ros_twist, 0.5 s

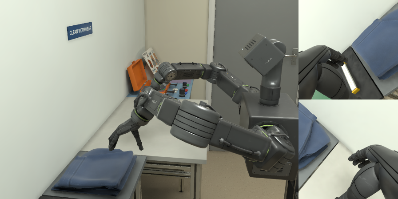R 536 -274 223, 0 0 -100, 100 0 0, 81, tips 13 -11 103, 18 89 104, 3 89 105, -11 90 102, -23 88 86. L 526 116 221, 0 0 -100, -100 0 0, 81, tips 12 10 103, 17 -89 104, 3 -89 105, -10 -90 102, -24 -88 86. Base. Camera 259 1058 706, 18 -93 -31, -98 -19 -2

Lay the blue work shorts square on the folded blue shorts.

finished: true
